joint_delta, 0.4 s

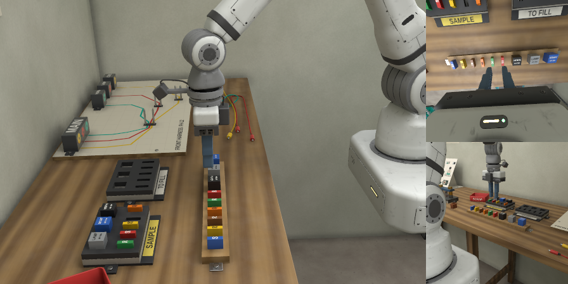R joints -16 23 110 0 46 17, 530 132 128, 1 0 -100, -2 -100 0, 22. Torso joints 453. Camera 533 1019 558, -2 -91 -41, -100 3 -4

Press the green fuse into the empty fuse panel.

R487525519499456514500
